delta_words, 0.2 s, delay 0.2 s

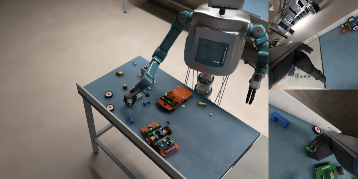R -33 1373 1283, -4 100 -1, -99 -4 -12, 12, tips 16 32 124, 24 60 125, 6 59 126. L 651 1062 1059, 0 100 0, 39 0 92, 96, tips 15 12 123, 21 -106 124, 4 -106 125. Base. Camera 1389, 0 69 72, 100 0 0

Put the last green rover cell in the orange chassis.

R right 0 close 12t500505499i500496500m500496499 L right 0 B500500500
